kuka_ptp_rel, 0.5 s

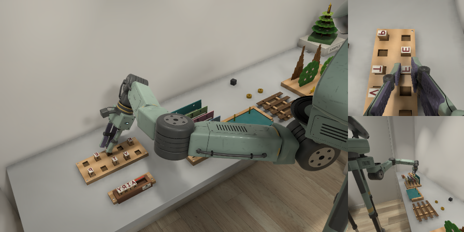R joints -47 102 101 85 111 91 -109, 850 187 50, 20 55 -81, 94 -34 0, 21. Torso joints 618. Base. Camera 115 677 814, 51 -61 -61, -79 -60 -6

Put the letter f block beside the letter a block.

PTP_REL {A1 -1.76, A2 2.96, A3 -2.53, A4 1.80, A5 -2.42, A6 2.02, A7 1.15}
GRIP(15.7)
